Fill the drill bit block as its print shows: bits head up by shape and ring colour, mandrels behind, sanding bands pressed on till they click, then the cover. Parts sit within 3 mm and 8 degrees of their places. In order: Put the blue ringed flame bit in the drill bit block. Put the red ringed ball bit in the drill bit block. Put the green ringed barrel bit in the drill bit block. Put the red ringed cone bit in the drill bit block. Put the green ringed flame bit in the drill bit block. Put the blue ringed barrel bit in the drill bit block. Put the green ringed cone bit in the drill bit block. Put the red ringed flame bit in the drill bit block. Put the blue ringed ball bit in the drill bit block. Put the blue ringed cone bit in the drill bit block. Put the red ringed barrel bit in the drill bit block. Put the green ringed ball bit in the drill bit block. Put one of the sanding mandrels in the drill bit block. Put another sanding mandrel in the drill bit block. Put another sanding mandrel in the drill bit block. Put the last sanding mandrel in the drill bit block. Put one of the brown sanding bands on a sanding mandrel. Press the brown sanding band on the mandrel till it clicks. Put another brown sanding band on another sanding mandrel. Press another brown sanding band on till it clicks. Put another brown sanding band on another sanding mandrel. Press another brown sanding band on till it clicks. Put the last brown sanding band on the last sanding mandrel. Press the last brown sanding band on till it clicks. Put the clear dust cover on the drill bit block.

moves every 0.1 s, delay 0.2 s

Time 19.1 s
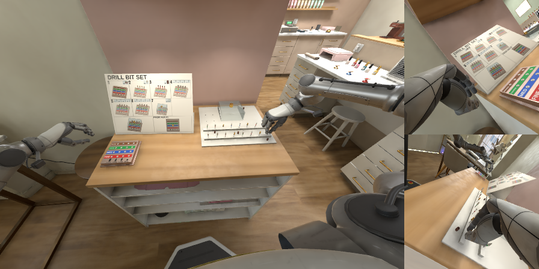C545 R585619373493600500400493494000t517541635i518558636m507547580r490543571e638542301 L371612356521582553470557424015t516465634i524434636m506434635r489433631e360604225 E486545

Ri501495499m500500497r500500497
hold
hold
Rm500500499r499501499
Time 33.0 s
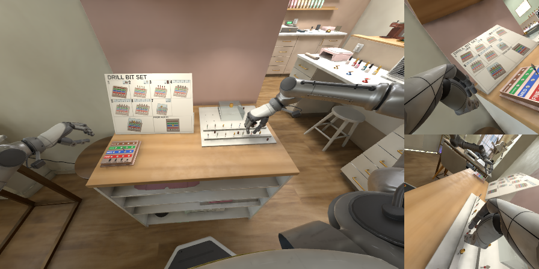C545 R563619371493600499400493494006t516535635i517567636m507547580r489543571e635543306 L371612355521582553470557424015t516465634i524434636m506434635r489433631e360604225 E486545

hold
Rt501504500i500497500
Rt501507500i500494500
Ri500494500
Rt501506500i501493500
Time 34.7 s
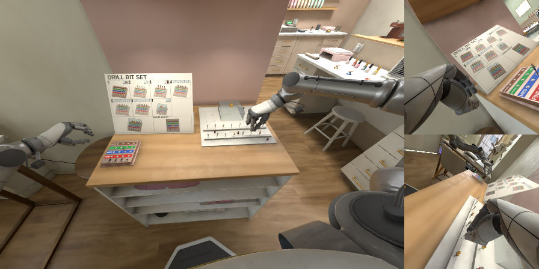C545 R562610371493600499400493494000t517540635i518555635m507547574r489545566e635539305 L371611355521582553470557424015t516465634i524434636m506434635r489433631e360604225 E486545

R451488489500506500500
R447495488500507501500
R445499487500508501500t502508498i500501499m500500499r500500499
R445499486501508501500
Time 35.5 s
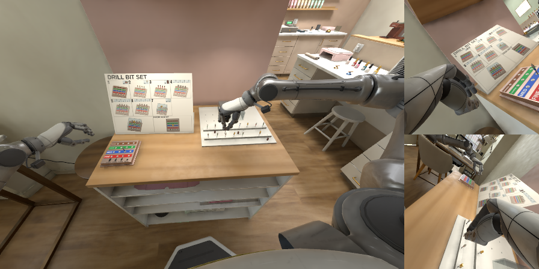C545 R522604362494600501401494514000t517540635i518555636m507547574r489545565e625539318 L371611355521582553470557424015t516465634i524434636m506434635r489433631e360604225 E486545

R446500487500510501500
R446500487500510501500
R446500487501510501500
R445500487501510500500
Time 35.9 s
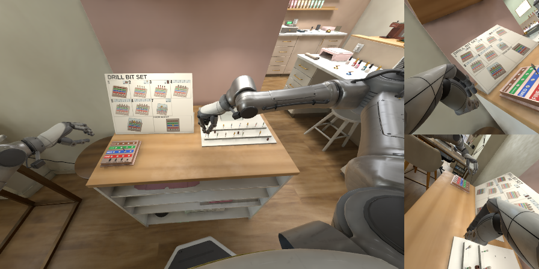C545 R500604357494600501404494527000t517540635i518556636m507547574r489545565e613545330 L371611355521582553470557424015t516465634i524434636m506434635r489433631e360604225 E486545

R446500487501510500500
R446500487501510501500
R446499487501510501500e444519521
R446499488500510501500e440513518 Le502503503
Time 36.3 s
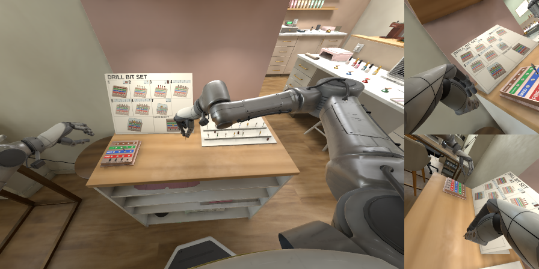C545 R477604352494600502409494540000t517540635i518556636m507547574r489545565e593555341 L372612355521582553470557424015t516465634i524434636m506434635r489433631e360604225 E486545

R447499487500509500500
R447501487501509500500
R447499488501509501500
R447500487501509501500
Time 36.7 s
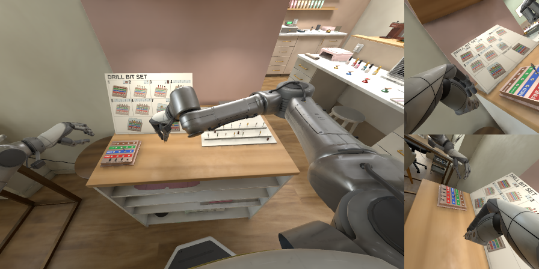C545 R455604347495600503415494552000t517540635i518556636m507547574r489545565e567559347 L372611355521582554470557424015t516465634i524434636m506434635r489433631e361604225 E486545

R447499487501508500500e438502498
R447500487501507500500e439500494
R451506489501507500500e443505490
R458514490500506501500e452512488
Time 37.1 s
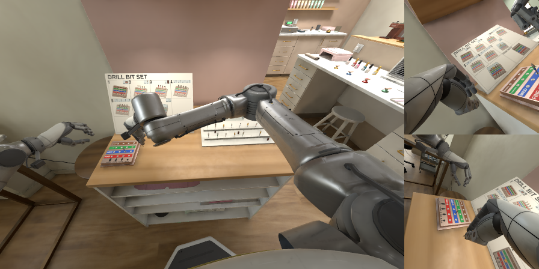C545 R432604342495600504421494562000t517540635i518556636m507547574r489545565e542561347 L372612355521582553470557424015t516465634i524434636m506434635r489433631e361604225 E486545

R474519493e472513491
R489520497501501501500e487514494
R499513500
hold
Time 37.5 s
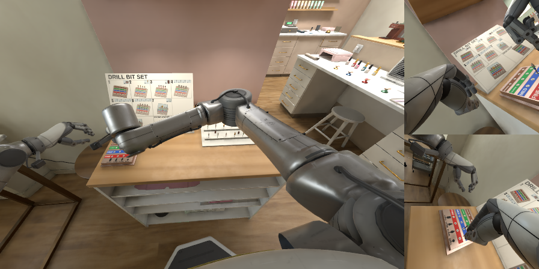C545 R420611339495600504425494566000t517540635i518556636m507547574r489545565e529565343 L372612355521582553470557424015t516465634i524434636m506434635r489433631e361604225 E486545

hold
hold
hold
hold
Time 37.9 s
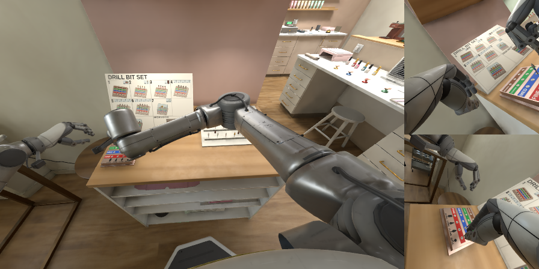C545 R419613339495600505425493566000t517540635i518556636m507547574r489545565e528566343 L372612355521582553470557424015t516465634i524434636m506434635r489433631e361605225 E486545

R503499500
hold
hold
hold
hold
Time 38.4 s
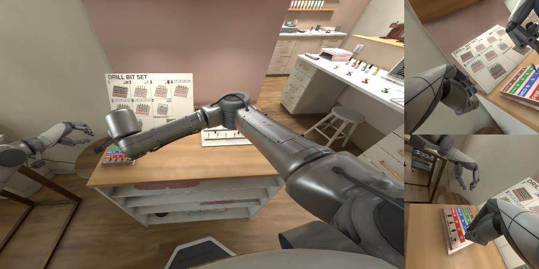C545 R420613339495600505425493566000t517540635i518556636m507547574r489545565e529566343 L372612355521582553470557424015t516465634i524434636m506434635r489433631e361605225 E486545

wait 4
R501501499
R501503499
R502504499
R502505499
R501505500
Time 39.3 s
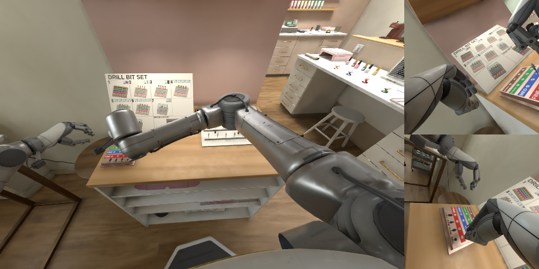C545 R420614339495600505425493566000t517540635i518556636m507547574r489545565e529567343 L372612355521582553470557424015t516465634i524434636m506434635r489433631e361605225 E486545

R501506500
R501507500
R500507500
R500504500
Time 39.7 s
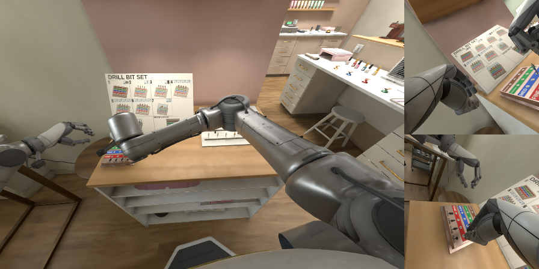C545 R420617340495600505425493566000t517540635i518556636m507547574r489545565e529569343 L372612355521582553470557424015t516465634i524434636m506434635r489433631e361605225 E486545

hold
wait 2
Rt501504499
Rt500501500
Rt500499500i500501500
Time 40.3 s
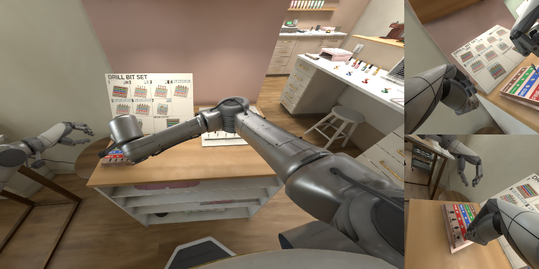C545 R420618340495600505425493566000t517540635i518556636m507547574r489545565e529570342 L372612355521582553470557424015t516465634i524434636m506434635r489433631e361605225 E486545

hold
Rt500500499i500503501
Rt500500499i499504501
Rt500496499i499508501
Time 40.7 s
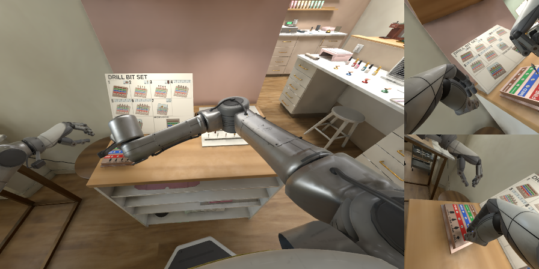C545 R420618340495600505425493566000t516538635i518555635m507547574r489545565e529570342 L372612355521582553470557424015t516465634i524434636m506434635r489433631e361605225 E486545

Rt499494500i498511500m500500503r500499503
Rt499496500m500500505r500499505
Rt500499500i499505499m500500505
Rt500502500r500500503
